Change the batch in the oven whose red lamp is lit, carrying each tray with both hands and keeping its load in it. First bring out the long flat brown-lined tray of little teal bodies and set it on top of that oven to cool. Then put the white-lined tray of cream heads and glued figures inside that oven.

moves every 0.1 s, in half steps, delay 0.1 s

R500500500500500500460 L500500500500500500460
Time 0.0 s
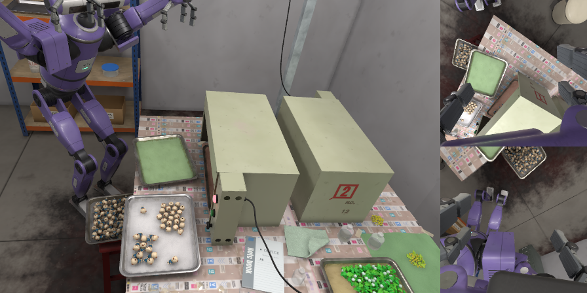C538 R393599520500600500440500420128e318573503 L468611592500600500560500580128e471589666

R503508497500502497460 L503508495500496500460
R506520492501506492460 L508522485500490497460e511512491
R508532485502510485500 L512540474500482497500
R510544478504512480460 L517554464499476496500
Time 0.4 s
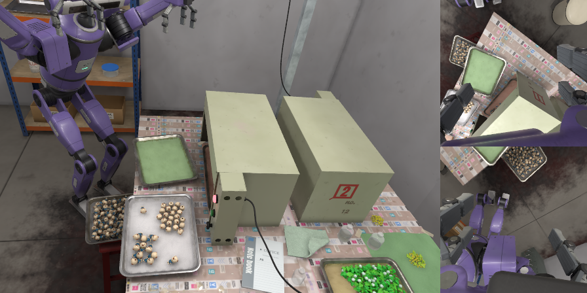C538 R394602519505600500438503422117e317574502 L469614590501600500555499584128e472590665

R513552475506516476460 L521562458500470494460
R515558474506518473460 L523568453499468493460
R516562473506518471460 L525572452499466493460
R518562471509518471460 L525574452498466494460
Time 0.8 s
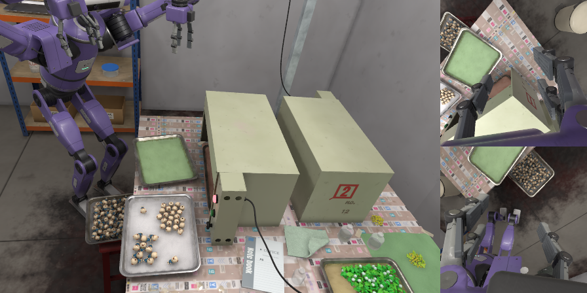C538 R397614514523597502430518431087e310587493 L474629580506600501534497594069e475593660

R516562473510516472460 L525574449496466493461e513508470
R516562473510516472462 L526574451496466493500e511504467
R516560473510516472500 L525574452496466493500
R517560474510516472500 L525574452496464493500
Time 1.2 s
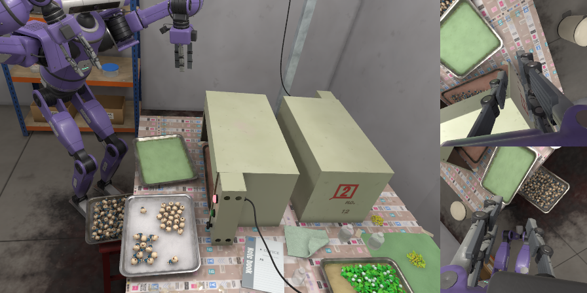C538 R401629508545589505428539442044e304611481 L479646569510599502507497600023e478594652

R516562473513516473500 L526574451493464492500
R516562473515516474500 L526574451493466492500
R515558474513514475500e484628506 L523570453493468492500e510512454
R513552478512512477500e480614517 L521562458493470492500
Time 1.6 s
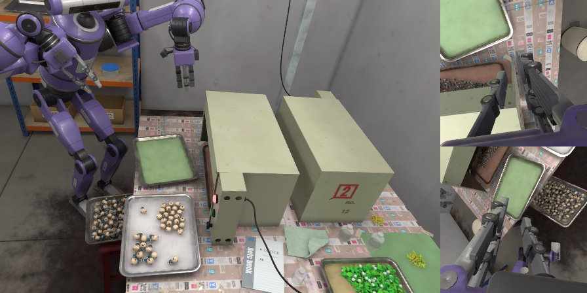C538 R404642501563577507432559456030e302642475 L485662558515599502480501598023e482598642

R511544482511510480500 L518550466495476494500
R511534485509508486500 L515540474496482495500
R519530489506504492500 L511528480496482495500
R535532491505502493500 L508522485496482495500
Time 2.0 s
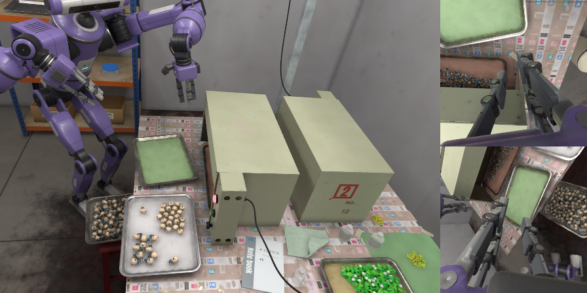C538 R407651497574567508439571466030e298663480 L488673551518598502463505593023e483601633

R550538488503504492500 L510522484495480494500
R565548486505504490500 L511526480495474494500
R575556485506504489500 L513530475495470494500
R581558483506504489500 L512534474492468494500
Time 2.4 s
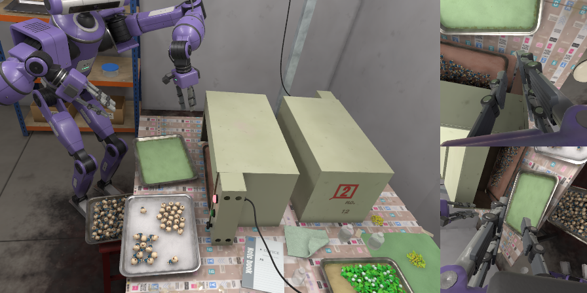C538 R420661495578562508443576470030e300668480 L491678547522597503447510584023e484603628

R582560482506504489500 L515534474491466492500e501510470
R582560482508506488500e548550500 L515534474491466492500e498506467
R582560482508506488500e553560506 L513534473491468492500
R583562483506504489500e557562511 L512532474491468492500
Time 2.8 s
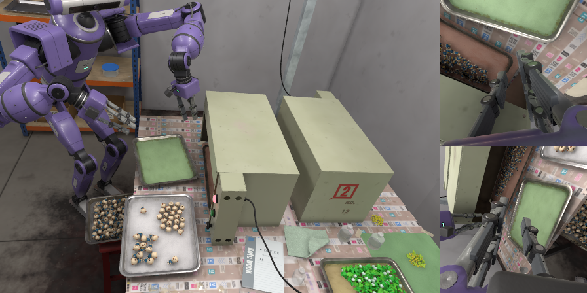C538 R438675491583555509448582477030e309675479 L494686540527596503428518567023e484605621

R583562483506504489500 L513534475491468492500
R582562482508506488500 L515534474491468492500
R582562482508506488500 L515534474488466492500
R584562480508504488500 L512534474488468492500
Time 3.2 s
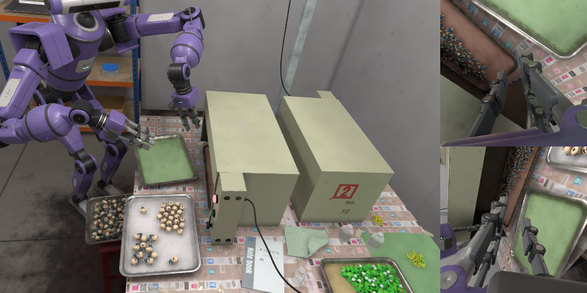C538 R457689487588547509455588483030e323689482 L497694535531595504414526545023e484609613

R584560480508504488500 L512534474488468492500
R582562482506504489500 L515534474488468492500
R582562482506504489500 L515532474488468492500
R584562480509504489500e570536532 L515532474488468492500
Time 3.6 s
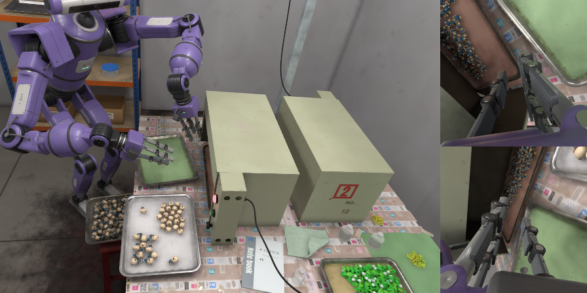C538 R476703483592539510462592490030e337699487 L500702529536593504408535519023e483614606

R579558481508504491500 L513534475488470492500
R576554484506504489500 L513534478488474492500
R569544488 L515538484492480494500
R563532496503502497500 L522544494495488497500
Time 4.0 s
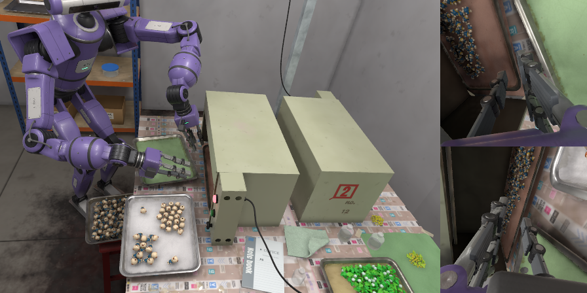C538 R493715480595531511469595496030e352705494 L503709523540591504409541495023e482620599

R551518498 L523546502
R537512500 L520536504499500498500
R520506499500502500500 L510522502
R507500499
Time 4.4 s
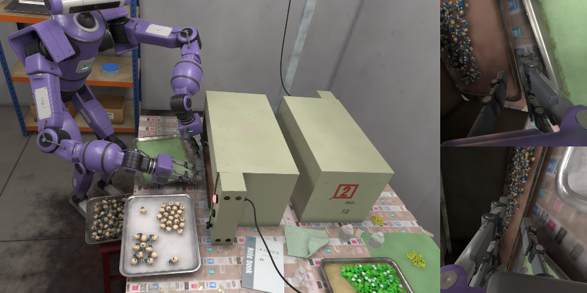C538 R503719479595530510470595497030e363705497 L507718524541591505409541491023e482626597

hold
hold
L501502502
R500500500 L504510502
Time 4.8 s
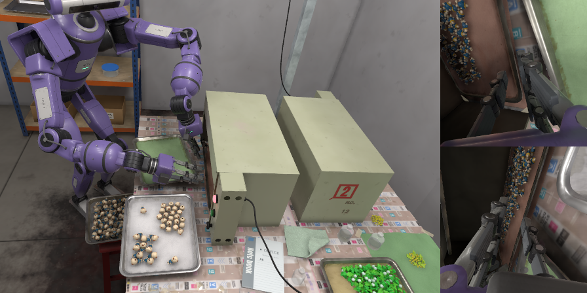C538 R504719479595530510470595497030e364705497 L508719523541591504409542491023e482627597

L507520502e499506496
R500500503499500498500 L510524502499500498500
L510524502500500497500
R500498503500502500500 L508524503
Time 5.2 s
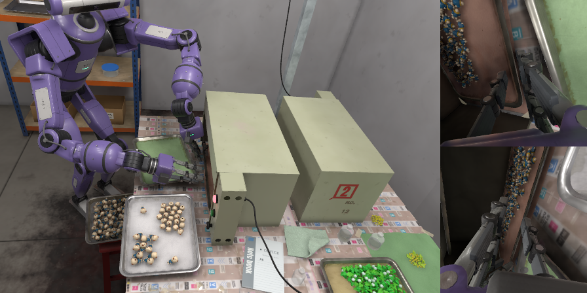C538 R504719480595529510471596496030e364705497 L509723524542591504410542491023e482628597

L510524502
L510522502499500498500
R501500502500500497500 L507520502
L507518502
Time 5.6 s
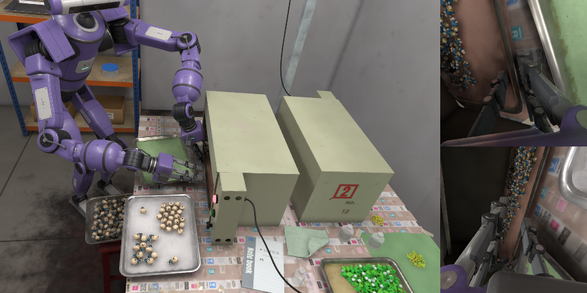C538 R504718480595529509471596497030e364705497 L511727524543590504410543491022e482631596

hold
hold
L508518503500500497478
hold
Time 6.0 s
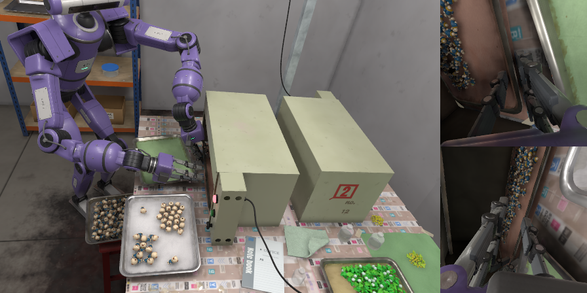C538 R504719480596528509472596497030e364706498 L511727524542591504410542491022e482632596

hold
hold
hold
hold
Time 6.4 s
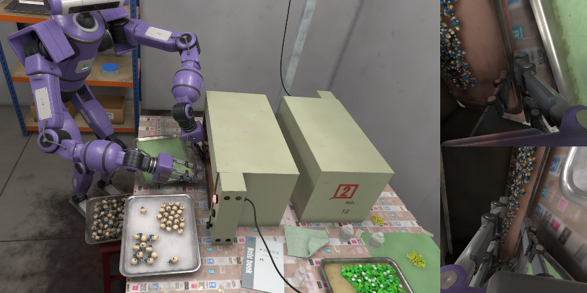C538 R504719480596528509472596497030e364706498 L511727524544590504411544491013e482632596

hold
hold
hold
hold
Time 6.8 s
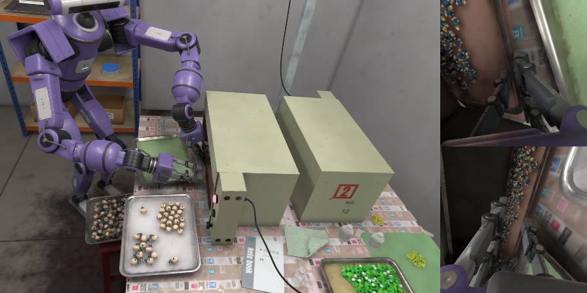C538 R504719480596528509472596497030e364706498 L511727524544590504411545491013e482632596

hold
hold
R504504499
hold
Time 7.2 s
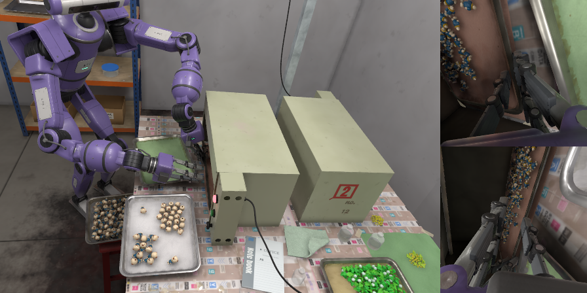C538 R504719480596528509472596497030e364706498 L511727524544590504411545491013e482632596

hold
hold
R502498499 L501498502500500500500
R502494499 L498480501500500497500
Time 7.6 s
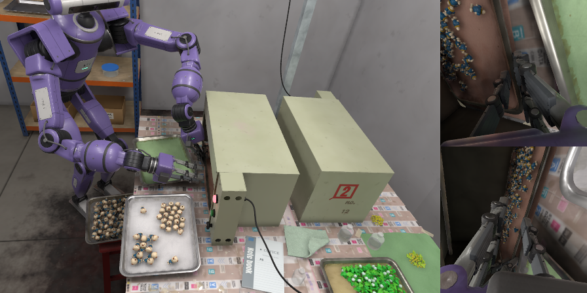C538 R504719480596528509472596497030e364706498 L511727524544589504411545491013e482632596

L498464501502500493500
L496458498501498492500
R500498500 L494462500502500493500
R506502500 L496468498500500494500
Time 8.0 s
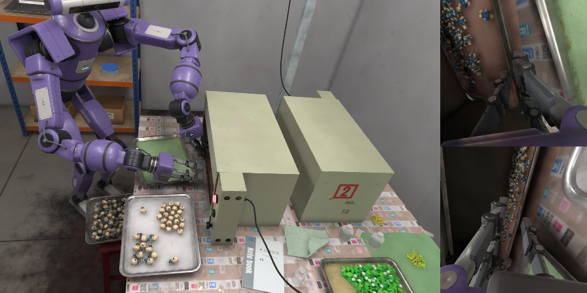C538 R504718480596528509472596497030e364706497 L511720524549587505414549491011e482628596

R514504504 L497480500
R522506504
R535510504 L498498501500502500500
R545514503
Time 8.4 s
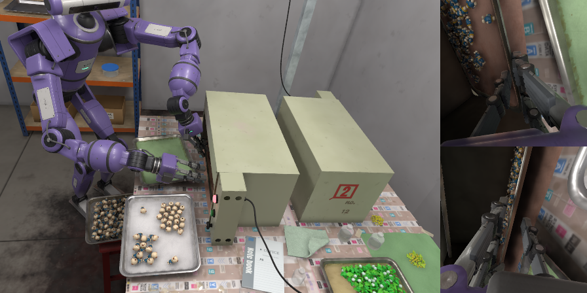C538 R508719480596528509472596497030e367705498 L511717524551586505415551491010e482625596

R549516505 L500498500
R548514506
R539512506
R531510502
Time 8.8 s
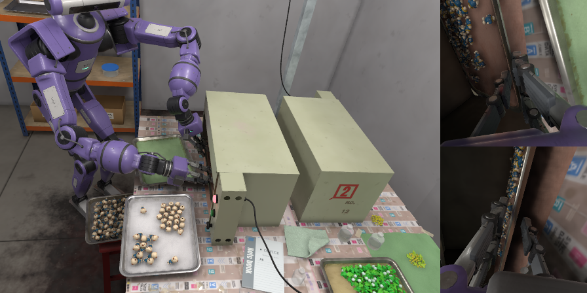C538 R519722482596528509472596497030e379703502 L511717525551586505415551491010e482625596

R516506500
hold
R499500498
R500500500501500502470
